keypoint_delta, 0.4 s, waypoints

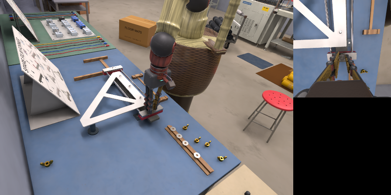R 80 518 587, 0 100 0, 83 0 55, 21. Base. Camera 605, 7 63 78, 99 -11 0

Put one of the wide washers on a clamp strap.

R500501499490501494509501506 B500500500
